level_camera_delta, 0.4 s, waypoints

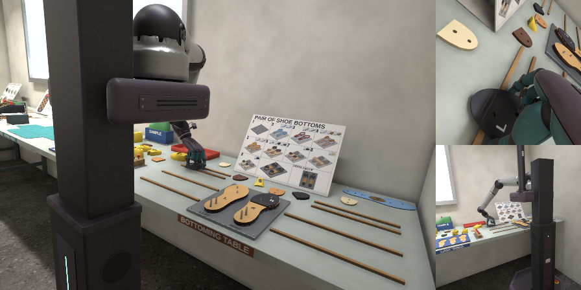R -80 363 1112, 0 100 0, 84 0 -54, 52, tips 15 0 125, 15 91 125, 6 44 70, -10 40 63, -22 39 57. Base. Camera 378, 2 23 97, 100 -7 0

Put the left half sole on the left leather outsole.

R500492499500500500485t500504500i500496500m500500499r499501499l500500500 B500500500
